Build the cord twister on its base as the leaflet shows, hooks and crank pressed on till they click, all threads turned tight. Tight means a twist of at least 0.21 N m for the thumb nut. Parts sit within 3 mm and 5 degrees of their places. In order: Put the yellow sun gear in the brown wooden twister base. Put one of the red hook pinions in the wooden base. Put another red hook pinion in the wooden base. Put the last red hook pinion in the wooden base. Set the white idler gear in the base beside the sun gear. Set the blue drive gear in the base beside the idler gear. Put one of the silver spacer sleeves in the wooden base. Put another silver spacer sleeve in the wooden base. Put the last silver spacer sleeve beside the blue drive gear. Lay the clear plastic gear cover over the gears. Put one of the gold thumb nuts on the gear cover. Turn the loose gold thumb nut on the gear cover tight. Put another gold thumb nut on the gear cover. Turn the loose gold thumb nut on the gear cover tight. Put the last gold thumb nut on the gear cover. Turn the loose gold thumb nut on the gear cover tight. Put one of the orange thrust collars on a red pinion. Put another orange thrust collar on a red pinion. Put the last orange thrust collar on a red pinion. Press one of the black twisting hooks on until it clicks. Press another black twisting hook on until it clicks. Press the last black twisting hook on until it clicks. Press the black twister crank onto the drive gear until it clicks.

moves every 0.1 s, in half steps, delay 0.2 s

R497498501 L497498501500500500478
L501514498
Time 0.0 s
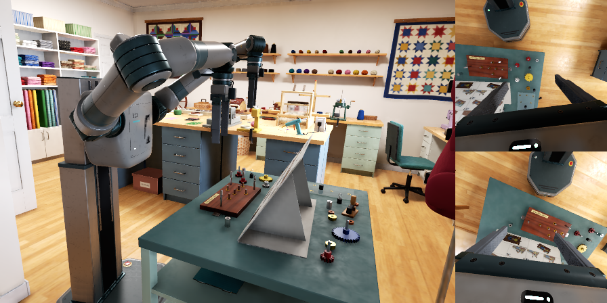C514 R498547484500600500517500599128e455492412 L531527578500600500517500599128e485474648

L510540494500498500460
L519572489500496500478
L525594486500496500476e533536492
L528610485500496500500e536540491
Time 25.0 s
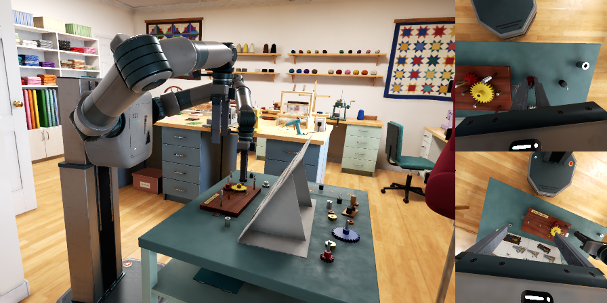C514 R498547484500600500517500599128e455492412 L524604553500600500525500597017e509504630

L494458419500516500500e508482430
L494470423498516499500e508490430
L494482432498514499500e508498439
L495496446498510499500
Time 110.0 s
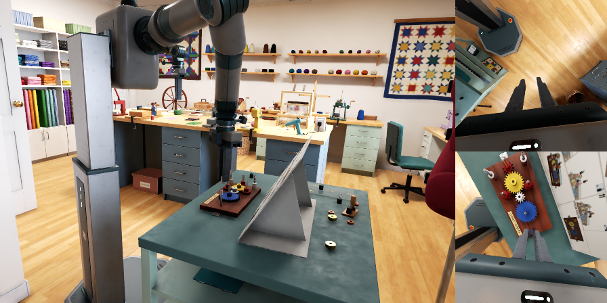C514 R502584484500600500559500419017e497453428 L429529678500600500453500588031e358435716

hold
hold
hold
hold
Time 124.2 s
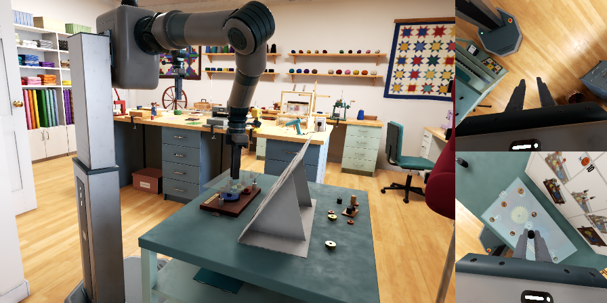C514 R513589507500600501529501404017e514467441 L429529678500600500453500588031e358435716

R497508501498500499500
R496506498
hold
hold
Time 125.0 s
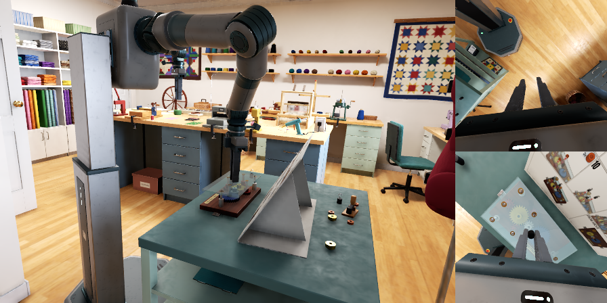C514 R512591507500600500529500404017e516469442 L429529678500600500453500588031e358435715

R497526501
R498516499500500500500
R498506499
hold
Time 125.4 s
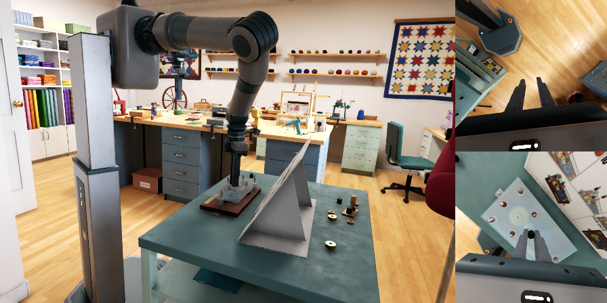C514 R513597507500600500529500404017e517471444 L429529678500600500453500588031e358435716

R498498499
hold
R498500499500500500514
hold
hold
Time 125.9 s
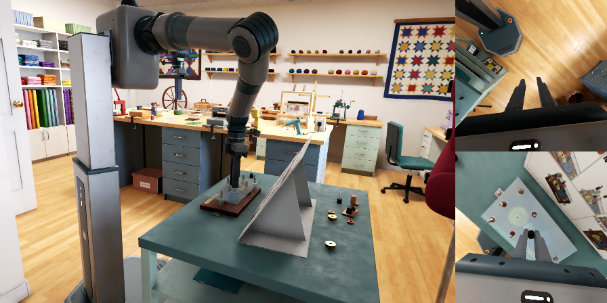C514 R512597507500600500529500404017e518472444 L429529678500600500453500588031e358435716

hold
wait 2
R498472499
R502444496500498500500
R512418486500496500500
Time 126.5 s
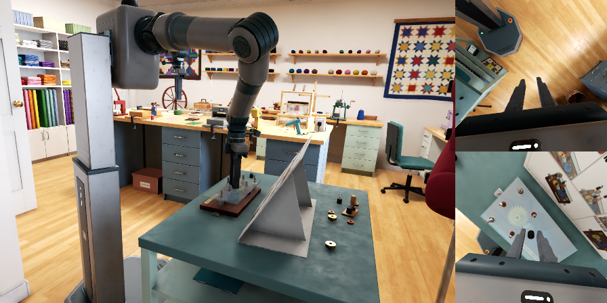C514 R512597507500600500529500404031e518472444 L429529678500600500453500588031e358435715

R519408471500492500517
R534406454500486500500e435438443
R546408440500480500500e424440442
R556412432500478500500e419446444
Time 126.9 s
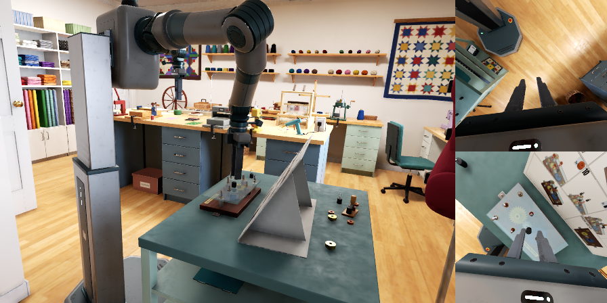C514 R515585504500600500531500405043e512464438 L429529678500600500453500588031e358435716

R561412427500478500500
R562414426500476500500
R562414426500476500500
R562414426500476500500
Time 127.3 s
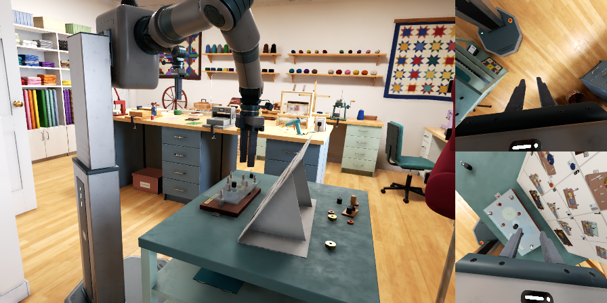C514 R524570493500600500542500409048e498454428 L429529678500600500453500588031e358435716

R562414426500476500500
R562412426498476499500
R562412426498476499500e464486487
R563414424498476499500
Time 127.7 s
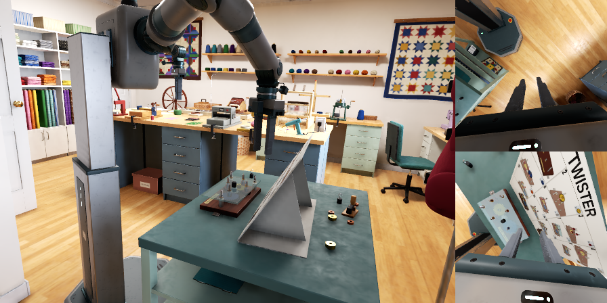C514 R535554480500600500555501417048e487446423 L429529678500600500453500588031e358435716

R563418424500476500500
R565430419500474500500
R569444416500472500500
R574464410498472499500e520514505
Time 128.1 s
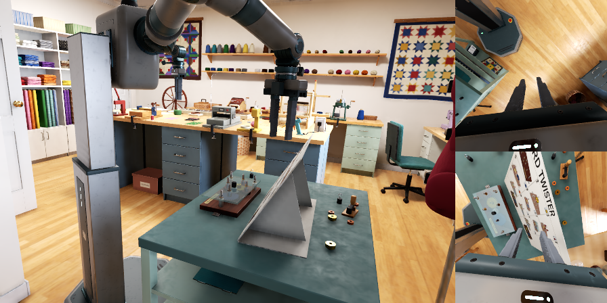C514 R547539467500600500567500426048e481444421 L429529678500600500453500588031e358435716

R578482407498470499500
R577502409498470499500
R573520411499472497500
R562548426499476497500
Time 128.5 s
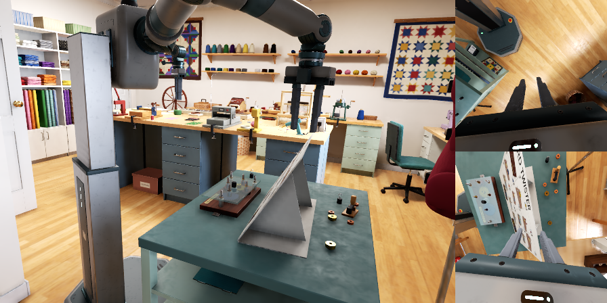C514 R560532451499600500579501438048e483445422 L429529678500600500453500588031e358435716

R548574439499480497500
R536600455496486498500
R527614464496490498500e550538525
R521622472496492498500
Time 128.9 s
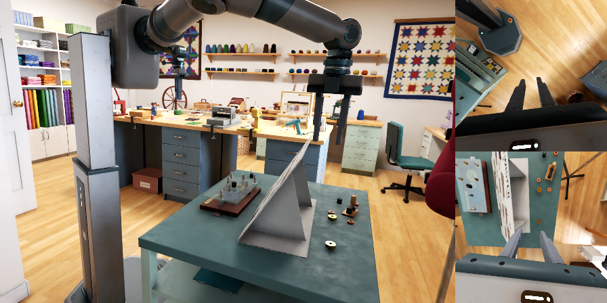C514 R572539437499600501587501451048e491449425 L429529678500600500453500588031e358435716

R517624475498492499500
R515626479498492499500
R512626481499494497500
R509624487499496497500
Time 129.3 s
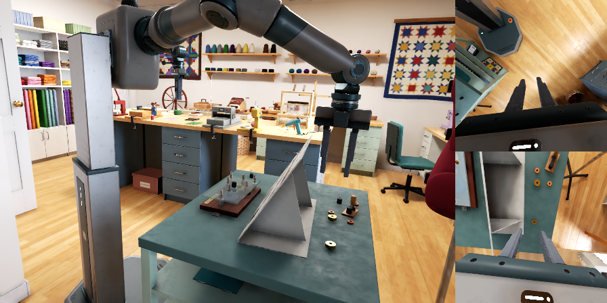C514 R577560432499600501590501457048e501456430 L429529678500600500453500588031e357435715

R503620490
R501610494
R501598494498498499500
R500582496
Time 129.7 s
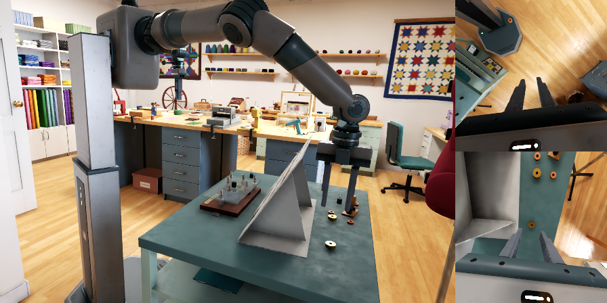C514 R579583429499600501591501459048e512464438 L429529678500600500453500588031e357435715

R499564497
R498538499
hold
hold
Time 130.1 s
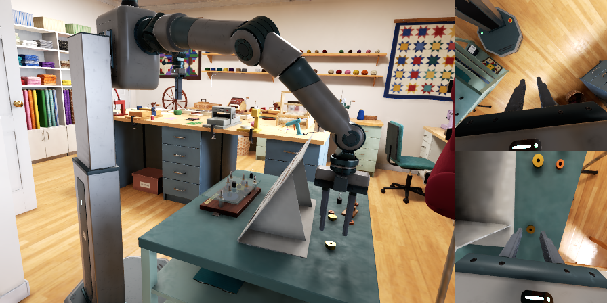C514 R580599428499600500592501460048e519474447 L429529678500600500453500588031e357435715

hold
hold
hold
hold
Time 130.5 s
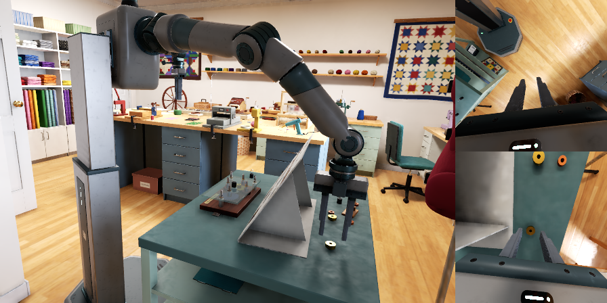C514 R580601428500600500592501460048e520476448 L429529678500600500453500588031e357435715

hold
R497496501
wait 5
R496510500
R494524499
R494534499
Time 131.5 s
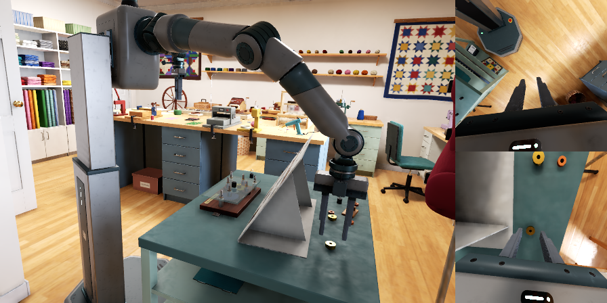C514 R580601428500600500592500460048e520476448 L429529678500600500453500588031e357435715

R496536500e513532527
R496530500e511530523
R497522501e508524520
R496510498
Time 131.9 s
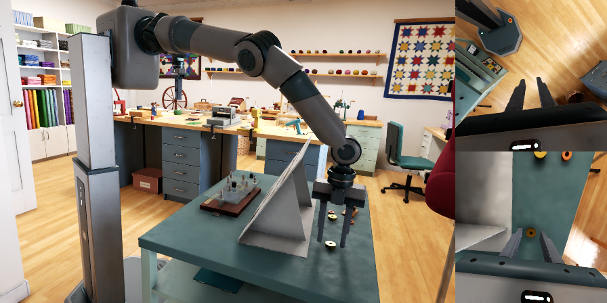C514 R579607428499600500592501460048e521481450 L429529678500600500453500588031e357435715

R497504501
hold
hold
R497496501499500497460
R497496501499500497460
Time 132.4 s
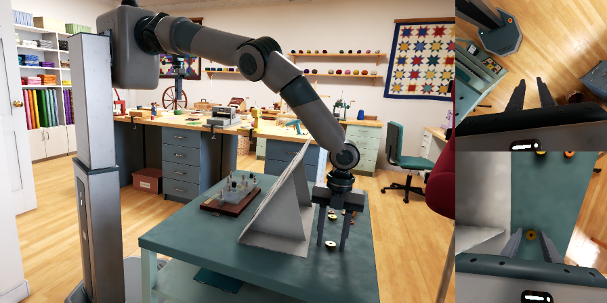C514 R579610428500600500592501460048e523484453 L429529678500600500453500588031e357435715

R498496499500500500466
hold
hold
hold
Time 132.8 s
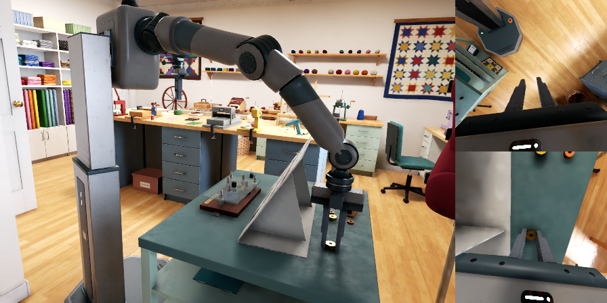C514 R579610428500600500592500460025e522483452 L429529678500600500453500588031e357435715

hold
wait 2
R496468500
R497438501
R497406501501498498500
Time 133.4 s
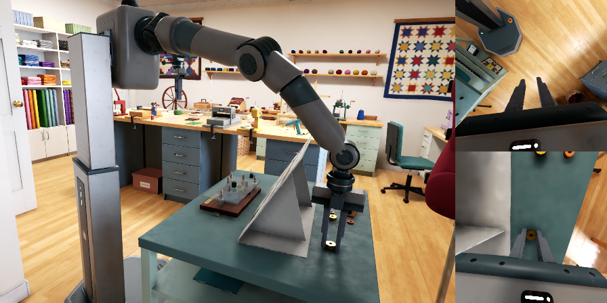C514 R579610428500600500592500460025e523484453 L429529678500600500453500588031e357435715

R493390505501496498500
R493376505500494500500
R491370509502494501500
R489368513502488501500
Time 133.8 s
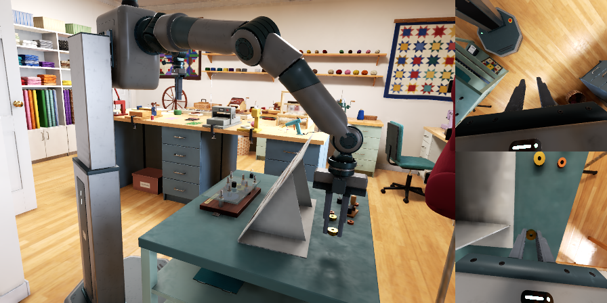C514 R579597428501600500592499461025e518471445 L429529678500600500453500588031e357435716

R484370519502482501500
R480372526500474500500
R475372532499468502500e437462460
R472374538499464502500e445472466
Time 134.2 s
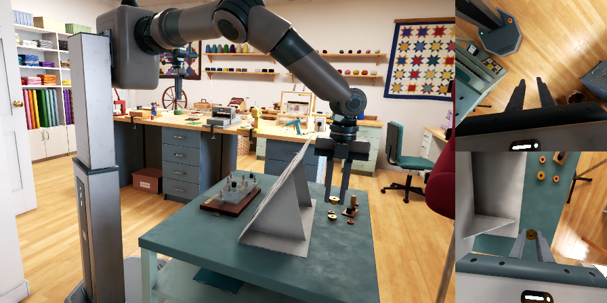C514 R578574430501600500595499468025e506460433 L429529678500600500453500588031e358435715

R471376541501460503500
R468384547502454501500
R462396553502448501500
R454420566501436503500
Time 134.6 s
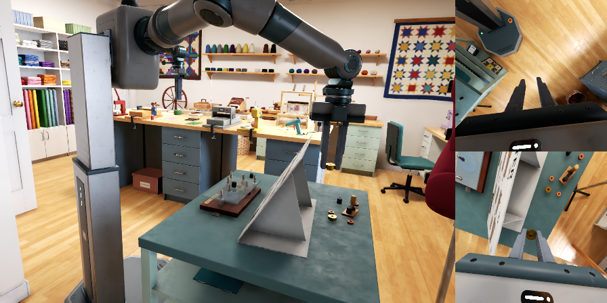C514 R574552436501600499599499488025e494453426 L429529678500600500453500588031e358435715

R446446578501424503500e470488488
R440474589501414503500e480498490
R436494593501408503500
R437516596501406503500
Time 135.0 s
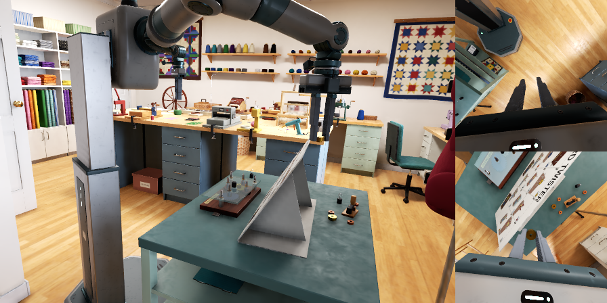C514 R567537447501600499597499525025e487449423 L429529678500600500453500588031e358435716

R435534595501406503500
R435548595502406501500e513506506
R435556595502408501500e517514506
R435562595502408501500
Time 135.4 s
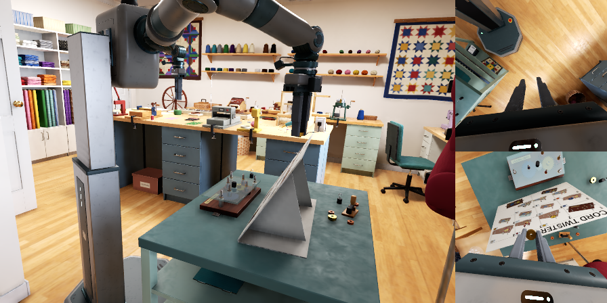C514 R556538463500600499568500573025e485449422 L429529678500600500453500588031e358434716

R435562595502408501500
R435564595502406501500
R435564595502406501500
R435564595502408501500
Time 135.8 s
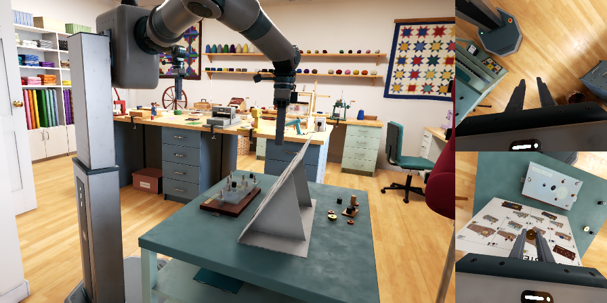C514 R545549480500600500517500599025e489451424 L429529678500600500453500588031e358435716

R434564592500408500500
R436564593500408500500
R436564593500406500500
R436564593502408501500
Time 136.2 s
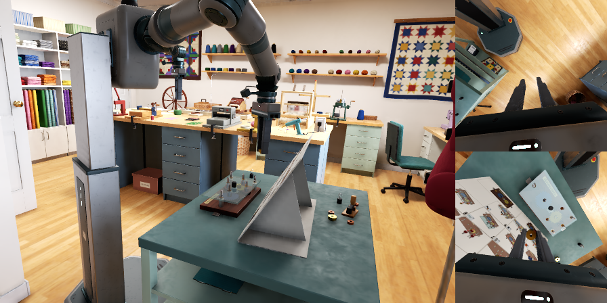C514 R534561497500600500460500592025e500454430 L429529678500600500453500588031e358435716

R436562593502408501500
R437562591500410500500
R438560588500412500500
R445554580500420500500e563572580
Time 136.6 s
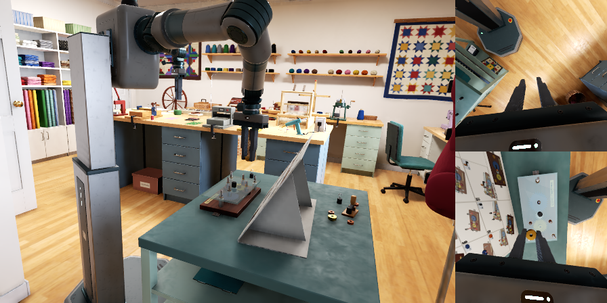C514 R523573514500600500417500555025e514464440 L429529678500600500453500588031e358435716

R452548570500430500500e554562576
R461540556500444500500e544550569
R471534541502460501500
R482522522502476501500
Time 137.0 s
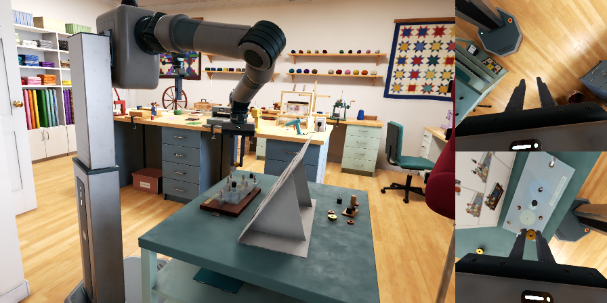C514 R514584528500600499400500508025e525477454 L429529678500600500453500588031e358435716

hold
hold
R498498499
hold
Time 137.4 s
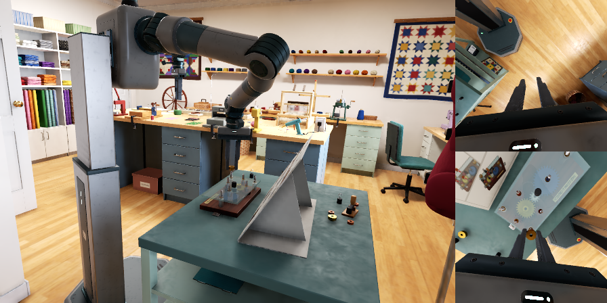C514 R510589534499600500401499489025e529482461 L429529679500600500453500588031e358435716

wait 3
R498500499
hold
hold
R498498499
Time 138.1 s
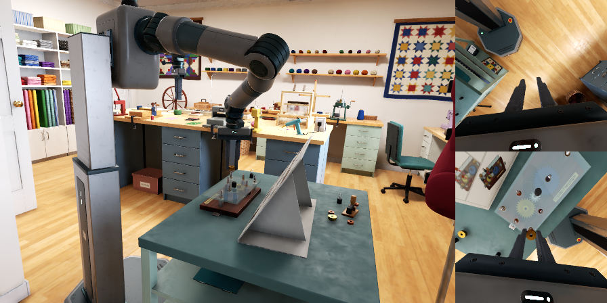C514 R510589534499600500401499489025e529482461 L429529679500600500453500588031e358435716

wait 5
R498500499
R498504499
R498506499
R498508499499500497500
R498510499
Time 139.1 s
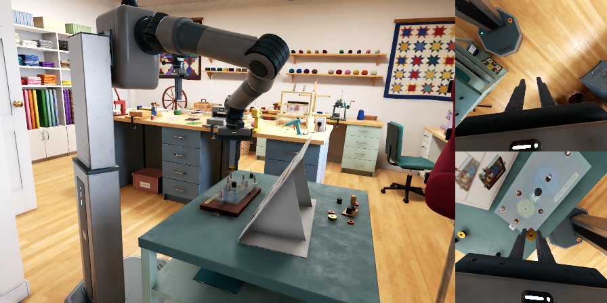C514 R510589534499600500401499489025e529482461 L429529678500600500453500588031e358435716

R498510499
R498508499500500500500
hold
R498502499
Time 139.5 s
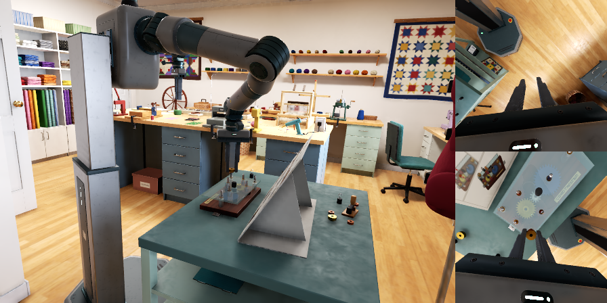C514 R510591534500600500401500489025e529483462 L429529678500600500453500588031e358435716

hold
hold
hold
R498508499
R498516499
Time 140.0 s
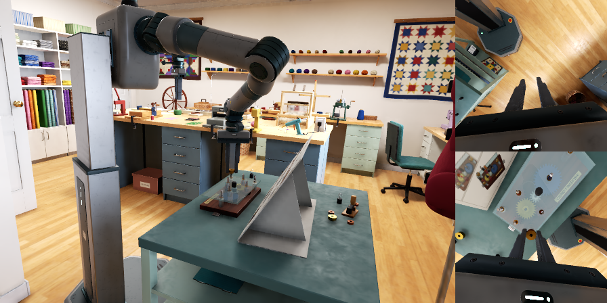C514 R510592534500600500401500489025e529483462 L429529678500600500453500588031e358435716

R498522499
R498520499500508500500
R498512499500544500500
R498504499500584500500
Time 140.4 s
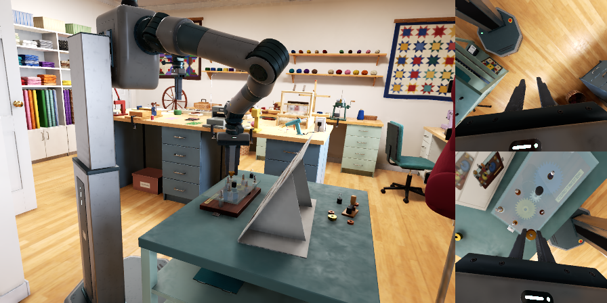C514 R510595534500600500401500489025e530485463 L429529678500600500453500588031e358435716

R498502499500614500500
R498502499500626500500
R498502499500628500500
R498502499500628500500e495510497
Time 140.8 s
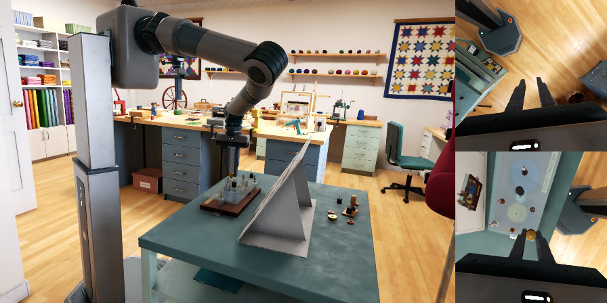C514 R510596534500600500408500538025e529486462 L429529678500600500453500588031e358435716

R498502499500628500500
R498502499500630500500
R498502499500630500500
R498502499500630500500
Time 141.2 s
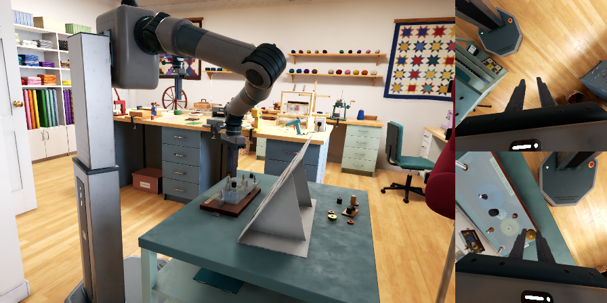C514 R510596534500600500461500592025e528488461 L429529678500600500453500588031e358435716

R499502497501628498500
R499502497501628498500e495508497
R499502497500628500500
R499502497500630500500
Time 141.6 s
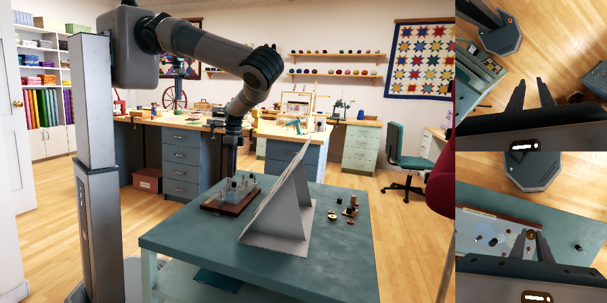C514 R510596534500600500538500593025e526490460 L429529678500600500453500588031e358435716

R499502497500630500500
R499502497500630500500
R499502497500628500500
R499502497500628500500
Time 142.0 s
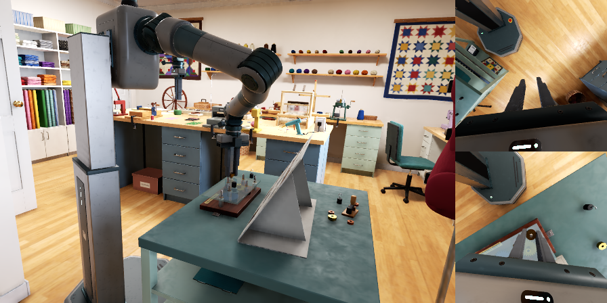C514 R510596534500600500592500538025e525491459 L429529679500600500453500588031e358435716

R499502497500628500500e495508497
R499502497500630500500
R499502497500630500500
R499502497500630500500
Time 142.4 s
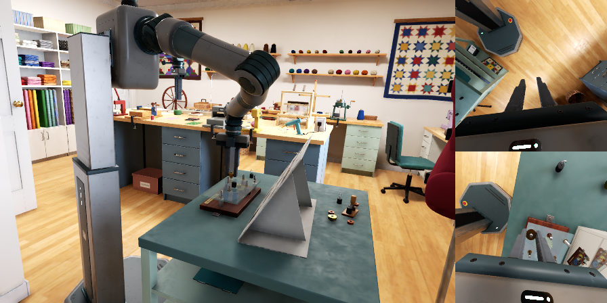C514 R510596534500600500593500462025e523493457 L429529679500600500453500588031e358435716

R499500497500628500500
R498500499500628500500
R498500499500628500500e494512499
R498500499500628500500
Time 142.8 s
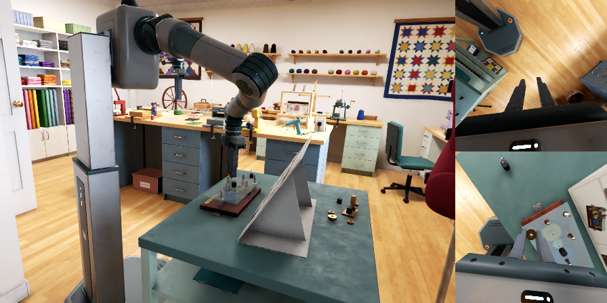C514 R510596534500600500539500408025e521495456 L429529679500600500453500588031e358435716

R498500499500628500500
R498500499500628500500
R498500499500628500500
R498500499500620500500
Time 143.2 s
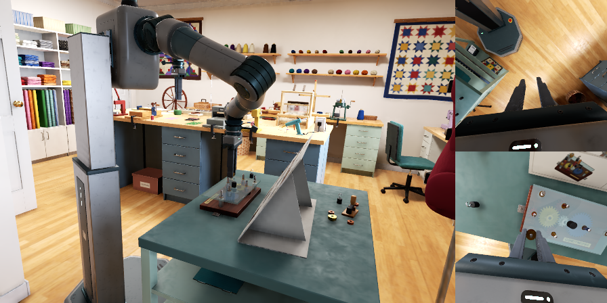C514 R510596534500600500462500408025e520497455 L429529678500600500453500588031e358435715

R498500499500584500500
R498500499500542500512
hold
hold
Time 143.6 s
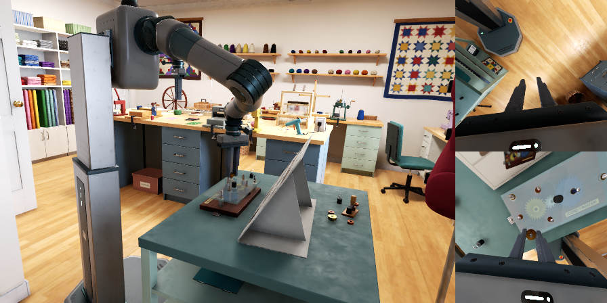C514 R510596534500600500414500449025e517500454 L429529678500600500453500588031e358435715

R498500499500500500500
R498498499500494500500
R498498499500456500500e510492507
R498498499500414500500
R498498499500386500500
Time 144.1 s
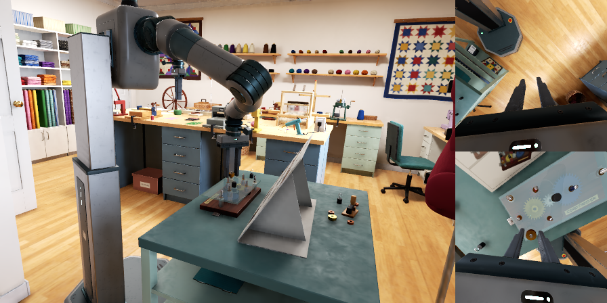C514 R510596534500600500413500451037e517500454 L429529679500600500453500588031e358435715

R498500499500376500500
R498498499500374500500
R498498499500372500500
R498498499500372500500e513486509
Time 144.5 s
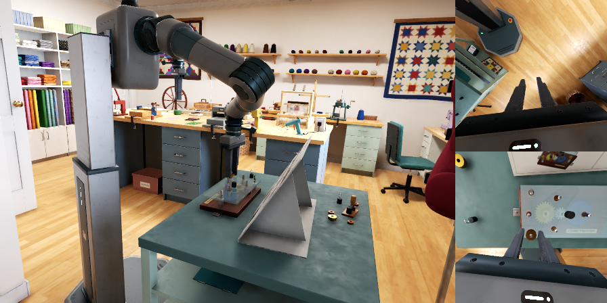C514 R510596534500600500456500410037e519498455 L429529679500600500453500588031e358435715

R498498499500372500500
R498498499500372500500
R498500499500372500500
R498500499502374501500
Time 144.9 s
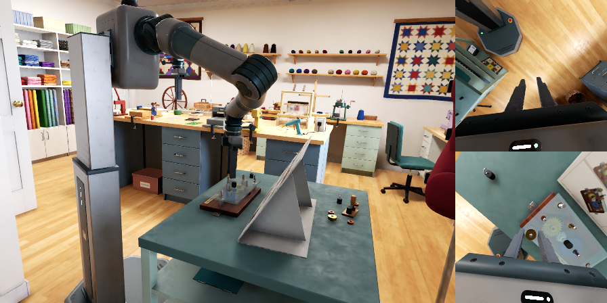C514 R510596534500600500533500405037e521496456 L429529678500600500453500588031e358435716

R498498499502374501500
R498498499500374500500e512488508
R498498499500372500500
R498498499500372500500
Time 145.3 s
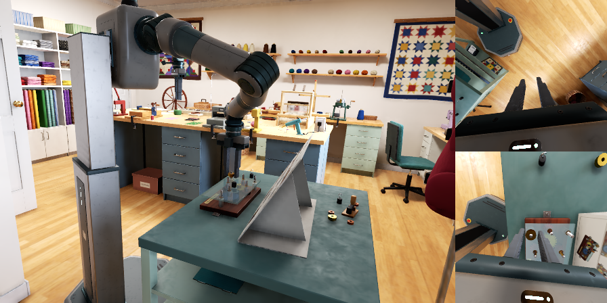C514 R510596534500600500590500456037e522494457 L429529678500600500453500588031e358435716

R498498499500372500500
R498498499500372500500
R498498499500372500500
R498498499500374500500e513488511
